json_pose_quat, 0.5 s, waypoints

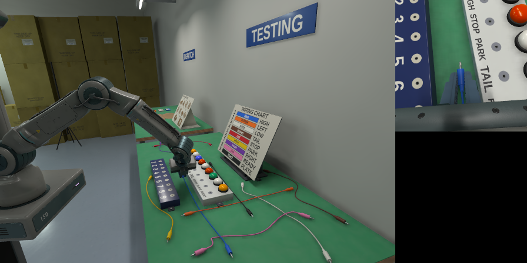R 629 209 48, -10 58 -81, 98 21 4, 10. Base. Camera 718 -691 514, -1 96 -28, 100 -1 -6
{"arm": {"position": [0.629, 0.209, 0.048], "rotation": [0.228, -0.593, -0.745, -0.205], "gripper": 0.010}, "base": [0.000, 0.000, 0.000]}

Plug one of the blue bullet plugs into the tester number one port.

{"arm": {"position": [0.576, 0.251, 0.129], "rotation": [0.008, -0.555, -0.825, -0.111], "gripper": 0.000}}
